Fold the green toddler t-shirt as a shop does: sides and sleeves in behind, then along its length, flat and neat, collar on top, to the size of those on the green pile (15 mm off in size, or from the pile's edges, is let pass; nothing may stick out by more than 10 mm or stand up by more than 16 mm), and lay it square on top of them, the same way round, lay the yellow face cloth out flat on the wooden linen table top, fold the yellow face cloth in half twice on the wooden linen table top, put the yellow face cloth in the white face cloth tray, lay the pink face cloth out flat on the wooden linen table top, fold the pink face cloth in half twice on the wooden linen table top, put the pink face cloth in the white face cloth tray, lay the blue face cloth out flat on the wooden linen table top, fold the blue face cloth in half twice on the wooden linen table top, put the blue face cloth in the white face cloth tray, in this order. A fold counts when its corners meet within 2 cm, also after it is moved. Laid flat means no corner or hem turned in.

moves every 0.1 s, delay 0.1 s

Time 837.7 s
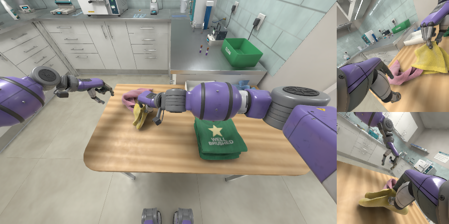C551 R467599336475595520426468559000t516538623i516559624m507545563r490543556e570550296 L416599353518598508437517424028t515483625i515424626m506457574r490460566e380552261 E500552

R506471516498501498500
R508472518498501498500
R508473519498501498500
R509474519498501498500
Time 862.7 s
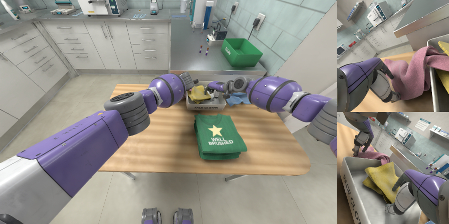C551 R556619376492599515450483585026t515518624i515575625m506544574r490540566e592550282 L498621376497600504560505420027t515482625i515425626m506457574r490460566e469556295 E500552

L499502501t501483497i502516497
Rt500503500i500498500m500500499 L499502501t501482496i502518496m500500497r500500497
Rt500507499i500493499m500500497r500501498 L499502502t501486497i502515497m500500497r500500497
Rt501508499i501492499r500500497 Lm500500497
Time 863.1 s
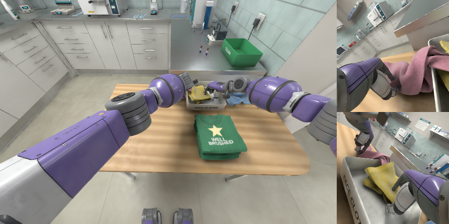C551 R556619376492599515451483585024t515520624i515575625m506544574r490540566e592550282 L497621376497600504561505421000t516465621i517441622m507457571r490460563e470556295 E500552

Ri500494500m500500497r500500497 L500501501t500498500i500503500m500500497r500500497
Rt500502500i500498500m500500497r500500497 L499502501t499500501i499501501m500500497r500500497
Rm500500497 L499502502t499501501i499499501m500500497
Rt500499501r500501498 L498502502t499501501i499498501r500499498
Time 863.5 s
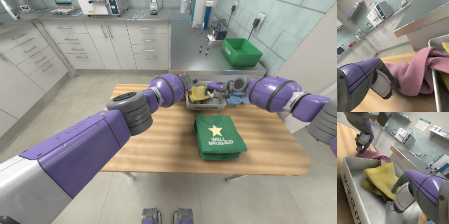C551 R556619376492599515450483585016t516526623i515570625m506544570r490540562e592550283 L497621377497600504560505420000t516465622i517444623m507457567r490460559e470555295 E500552

Rr500501500 L498503502t499502501i499496501m500500501r500500501
Ri500500501m500500501r500500501 Lt500503501i499494502m499500509r500500508
Rm500500502r500500502 L498502501t500504502i499492503m500500506r500502507
Rm500500503r500500502 L498503501t500502501i499495502m500499506r500500506
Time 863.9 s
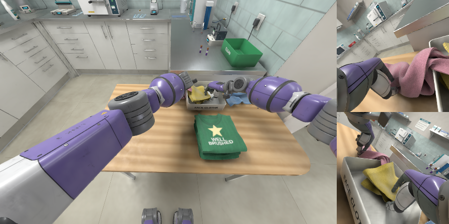C551 R556619376492599515450483585017t516525624i515570625m506544569r490541562e592550283 L496621378497600505560505420004t515468624i516441624m506457572r490460564e472555295 E500552

Ri500499500r500500502 L497503502t500496499i500501500m500499502r500499501
Rt500501500m500500502 Lt501487497i501508498m500500498r500499498
L498503501t501481494i502514495r500500497
Rr500500501 L498503501t501483494i502514495m500500497r500500497
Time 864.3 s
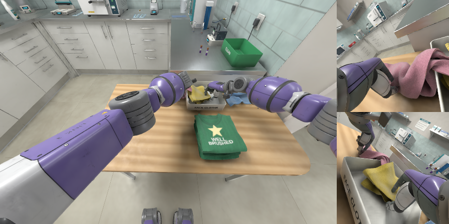C551 R556619376492599515450483585017t516525624i515570625m506543572r490541564e592550282 L496621378497600505560506420000t516464623i516443624m506456572r490460564e472554295 E500552

Rm500500501 Lt501484494m500500497r500500497
L499503501i502513495m500500497r500500497
L498503502m500500497r500500497
Lt502483494i503514495m500500497r500499497
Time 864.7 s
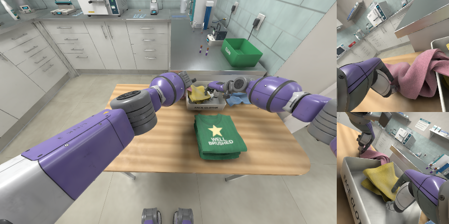C551 R556619376492599515450483585016t516525624i515570625m506543572r490541564e592550283 L495621379497600505560505420000t515463623i516445624m507456568r490460560e474554295 E500552

L498503501m500500497r500499497
L498503501m500500497
L498503501i501514494m500500497r500499498
Lt501482494m500499498
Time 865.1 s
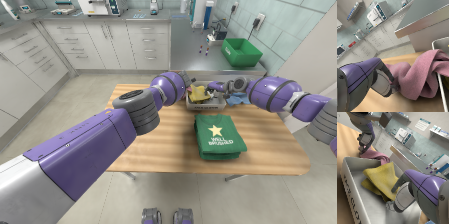C551 R556619376492599515450483585016t516525624i515570625m506543573r490541564e592550283 L495621380497600504560505420000t516463624i518445624m507456565r490459557e475553294 E500552

L498502501r499499499
Lt502482493m500499499r499499499
L498503500t502482493i503515494
hold
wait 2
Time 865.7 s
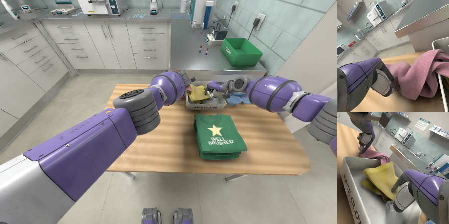C551 R556619376492599515450483585016t516525624i515570625m506543573r490541564e592550283 L495621380497600504560505421000t516463624i518445624m507455563r489457555e476552294 E500552

hold
hold
R500502501
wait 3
R500502501
Rm500500501r500499501
Rt499498500i499501500
R500502501501500500500t499497500m500500501r500500501
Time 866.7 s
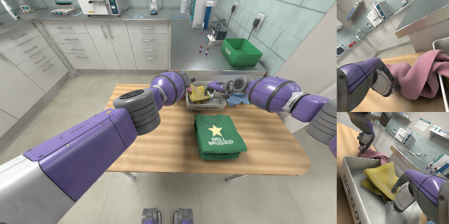C551 R556619376491599515450483585016t516525624i516570625m506543573r490541565e591550283 L495621380497600504560505421000t516463624i518445624m507455563r489457555e476552294 E500552

R499502502r500500501
R499502502501500501500t500501500i500499500
Rt500501500
R500502501t500503500i500497500
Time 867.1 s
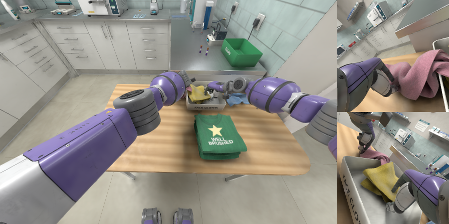C551 R556619377491598516451481585019t515523624i515570625m506543573r490540566e591551283 L495621380497600504560505421000t516463624i518445624m507455563r489457555e476552294 E500552

R500502501t501511498i501490498m500501499r500500498
R499502502501500500500t501518495i502482495m500500497r500500497
Rt502519494i503480494m500500497
R499502501501500501500t501514496m500500497r500500497
